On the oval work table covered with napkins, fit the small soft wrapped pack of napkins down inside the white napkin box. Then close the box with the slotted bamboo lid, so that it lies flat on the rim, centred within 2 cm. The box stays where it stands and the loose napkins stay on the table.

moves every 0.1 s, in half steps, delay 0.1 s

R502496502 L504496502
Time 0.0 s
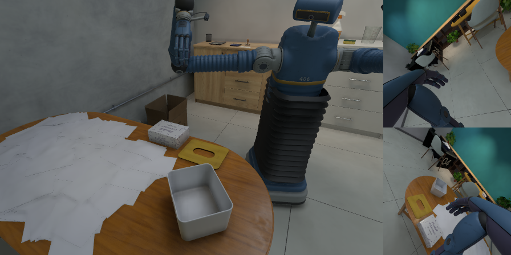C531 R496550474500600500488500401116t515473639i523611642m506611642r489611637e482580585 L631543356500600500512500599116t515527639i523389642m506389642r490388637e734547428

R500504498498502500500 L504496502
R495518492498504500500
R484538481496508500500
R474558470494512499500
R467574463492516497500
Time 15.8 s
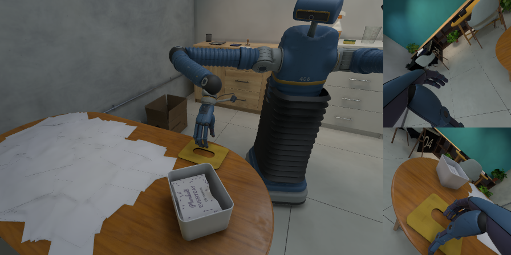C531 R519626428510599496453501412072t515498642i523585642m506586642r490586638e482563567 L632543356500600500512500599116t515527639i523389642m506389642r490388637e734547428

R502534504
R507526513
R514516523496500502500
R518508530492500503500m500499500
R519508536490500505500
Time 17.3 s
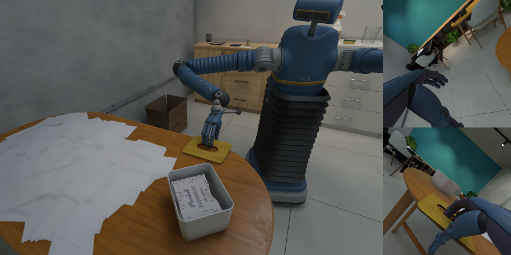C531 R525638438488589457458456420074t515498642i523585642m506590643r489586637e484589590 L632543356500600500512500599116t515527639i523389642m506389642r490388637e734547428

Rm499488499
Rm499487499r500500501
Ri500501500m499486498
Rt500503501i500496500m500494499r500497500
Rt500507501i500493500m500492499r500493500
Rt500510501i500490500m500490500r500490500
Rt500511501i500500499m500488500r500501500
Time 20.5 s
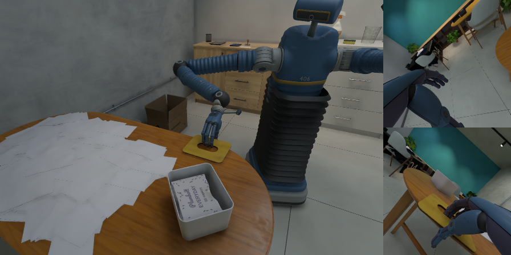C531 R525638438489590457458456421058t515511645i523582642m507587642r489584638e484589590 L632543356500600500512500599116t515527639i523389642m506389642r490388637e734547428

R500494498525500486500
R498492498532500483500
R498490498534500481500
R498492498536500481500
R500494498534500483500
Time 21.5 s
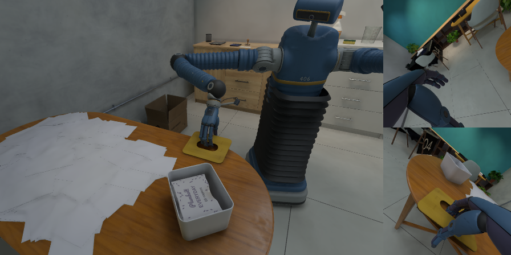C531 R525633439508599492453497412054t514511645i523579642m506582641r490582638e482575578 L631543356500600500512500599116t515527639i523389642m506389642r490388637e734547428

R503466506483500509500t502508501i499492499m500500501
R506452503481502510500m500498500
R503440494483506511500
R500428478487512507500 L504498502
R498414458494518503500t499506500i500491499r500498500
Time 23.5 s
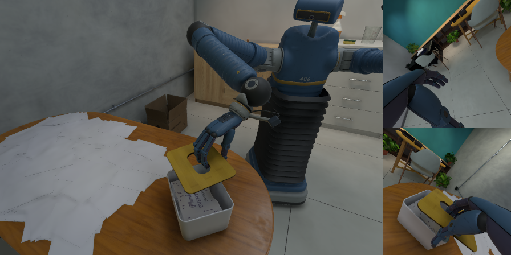C531 R519602362485598483409480464052t515512645i523579642m506578642r489581638e512527500 L632543356500600500512500599116t515527639i523389642m506389642r490388637e734547428

R496496448498512502500t500507500m500499500e548516434 L504496504
R497494470498508502500e530516458
hold
hold
hold
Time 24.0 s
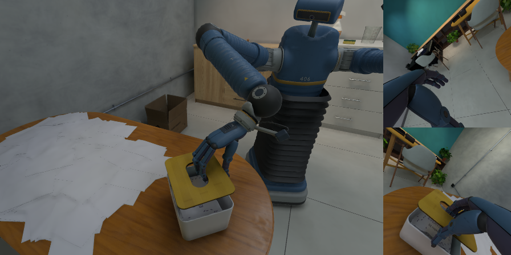C531 R518602352484597484406480472052t515512645i523579643m506578642r489581638e521529487 L632543356500600500512500599116t515527639i523389642m506389642r490388637e734547428

hold
R504506502497500506500
R506520503497500510500
R506534503497500510500
R504538502497500508500
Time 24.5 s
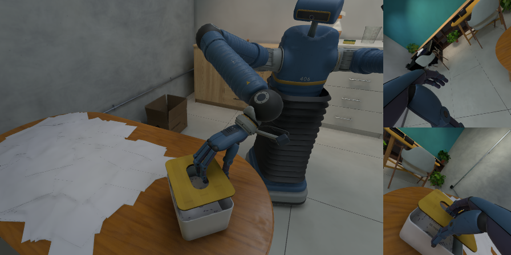C531 R518605352480596483407475472052t515512645i523579643m506578642r489581638e522529486 L632543356500600500512500599116t515527639i523389642m506389642r490388637e734547428

R502538502499500506500
R504530502
R504520502 L504496502
R502512502
hold
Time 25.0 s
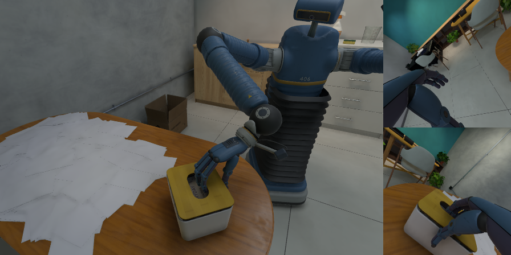C531 R518614352477596482408473472052t515512645i523579643m506578642r489581638e522532484 L632543356500600500512500599116t515527639i523389642m506389642r490388637e734547428

hold
R502496502
hold
hold
Rt499507501
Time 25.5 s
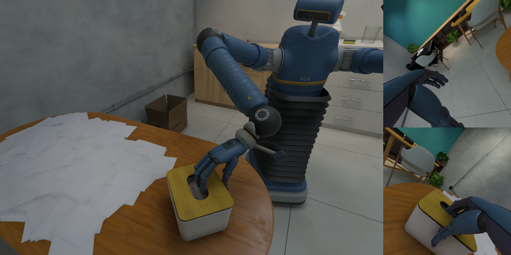C531 R518615352477596482408473472052t515512645i523579642m506578642r489581638e522533484 L632543356500600500512500599116t515527639i523389642m506389642r490388637e734547428

Rt499505501i500494499
Rt500501500i500498500r500499500
Rt501499500i500501500m500501500r500501500
Rt501499500
Rt500499500i500501500m500502500r500501500
Rt500499500i500501500r500501500
Rt500497499i500503500m500503500r500503500
Rt500490498i500507500m500506500r500506500
Rt500487497i500509499m500509500r500509500
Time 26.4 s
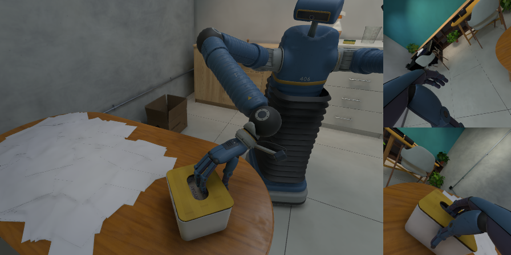C531 R518615352477596482408472472057t515509645i523583643m506581642r489583638e522533484 L632543356500600500512500599116t515527639i523389642m506389642r490388637e734547428

Rt500486497i500509499m500511500r500510499
Rt500490498i500507499m500508500r500508499
Ri500503500m500504500r500503500
Ri500500501m501500500
Rt500499500i500498500m500499500r500498500
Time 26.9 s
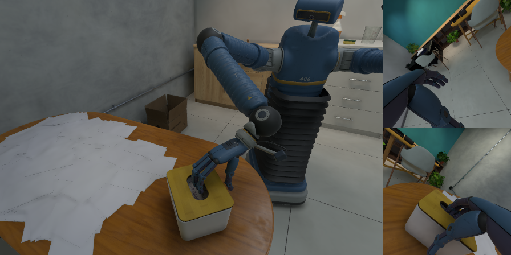C531 R518615352477596482408472472087t515492641i523595642m506594642r489596637e522533484 L632543356500600500512500599116t515527639i523389642m506389642r490388637e734547428

Ri500498500r500497500
R494496499r500498500
R486496497i500499500m500499500
R482496496
R484492497
R492480499
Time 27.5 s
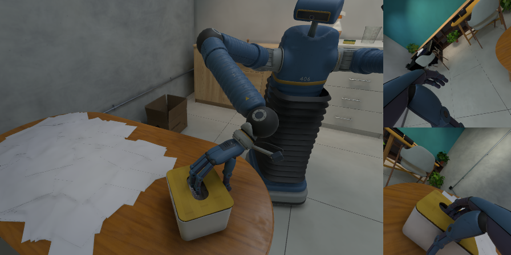C531 R516615351477596482408473472086t515491641i523592642m506592642r489593638e522533484 L632543356500600500512500599116t515527639i523389642m506389642r490388637e734547428

R502466502
R508450505
R510438505
R509422509
R512414519
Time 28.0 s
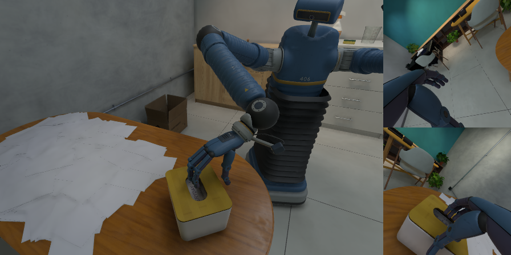C531 R515606351477596482408472472086t515491641i523592642m506592642r489593638e522530485 L632543356500600500512500599116t515527639i523389642m506389642r490388637e734547428

R523418540
R535430559e481476537
R537444565
R533454559
R526466544
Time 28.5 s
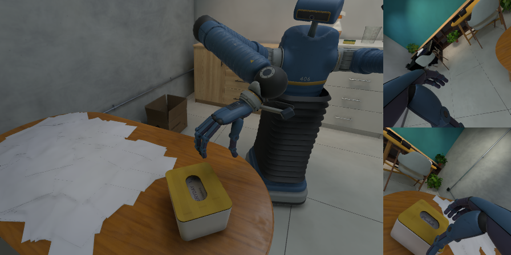C531 R521588361477595482408472472086t515491641i523592642m506592642r489593638e518521495 L632543356500600500512500599116t515527639i523389642m506389642r490388637e734547428

R520476528
R511486515
hold
hold
hold
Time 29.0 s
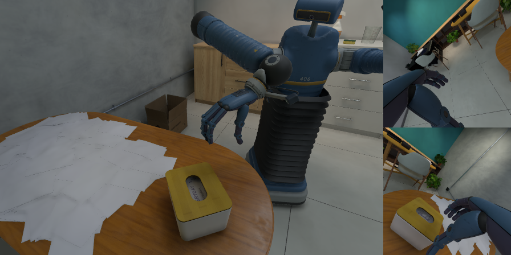C531 R525584368477596482408472472086t515491641i523592642m506592642r489593638e516518500 L632543356500600500512500599116t515527639i523389642m506389642r490388637e734547428

hold
hold
hold
hold
hold
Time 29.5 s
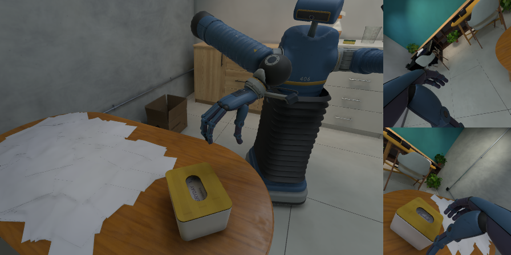C531 R525584368477596482408472472086t515491641i523592642m506592642r489593638e516518500 L632543356500600500512500599116t515527639i523389642m506389642r490388637e734547428

hold
hold
hold
hold
hold
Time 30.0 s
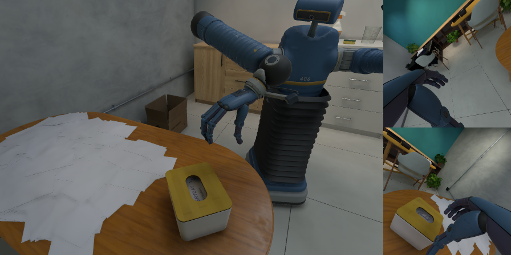C531 R525584368477596482408472472086t515491641i523592642m506592642r489593638e516518500 L632543356500600500512500599116t515527639i523389642m506389642r490388637e734547428

done
